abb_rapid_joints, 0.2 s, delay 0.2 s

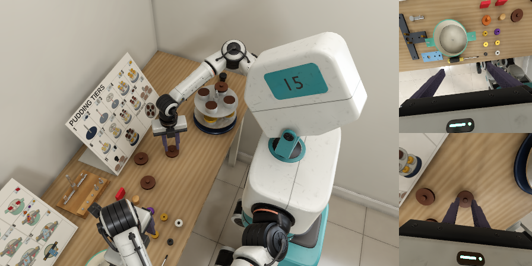R joints 103 22 -113 88 -77 73 -62, 491 -97 40, 0 0 -100, -83 -56 0, 36. L joints 130 75 -98 111 112 -115 40, 346 379 262, 0 0 -100, 0 -100 0, 128. Torso joints 301. Base. Camera 110 541 1123, 22 -55 -80, -92 -38 1
T_ROB_R: MoveAbsJ [103.1,22.2,-113.1,88.5,-76.7,72.7,-62.4], vmax, fine, tool0;
T_ROB_R: g_MoveTo 35.8;
T_ROB_L: MoveAbsJ [130.0,75.2,-97.6,110.6,111.7,-115.1,39.5], vmax, fine, tool0;
T_ROB_L: g_MoveTo 128.0;
Set_torso [300.9];
Set_base [0.0,0.0,0.0];

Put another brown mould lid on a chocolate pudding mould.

T_ROB_R: MoveAbsJ [102.4,21.5,-115.1,88.0,-76.9,70.4,-62.4], vmax, fine, tool0;
T_ROB_L: MoveAbsJ [130.0,75.1,-97.5,110.5,111.8,-115.2,39.6], vmax, fine, tool0;
Set_torso [299.9];
Set_base [-0.1,-0.1,0.0];
